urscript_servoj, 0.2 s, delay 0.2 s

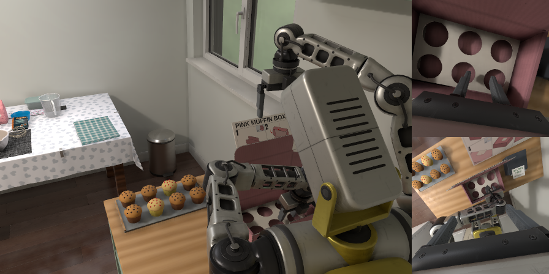R joints 147 -1 -130 51 -25 105 -141, 440 -36 1327, 0 0 -100, 0 -100 0, 110. L joints 89 -7 -102 83 72 -82 105, 423 -105 934, 30 6 -95, 20 -98 0, 42. Torso joints 447. Base. Camera -343 373 1711, 85 -21 -48, -23 -97 0
servoj([2.5708, -0.0196, -2.2651, 0.8829, -0.4326, 1.8303, -2.4639]) # right
rq_move(0) # right
servoj([1.5494, -0.1260, -1.7758, 1.4510, 1.2649, -1.4368, 1.8281]) # left
rq_move(158) # left
set_torso([0.447])
set_base([0.000, 0.000, 0.0000])

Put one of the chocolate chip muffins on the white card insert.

servoj([2.5712, -0.0185, -2.2653, 0.8868, -0.4328, 1.8276, -2.4631]) # right
servoj([1.6559, 0.0638, -1.7080, 1.6766, 1.3443, -1.5084, 1.8268]) # left
rq_move(141) # left
set_base([0.000, 0.000, 0.0003])
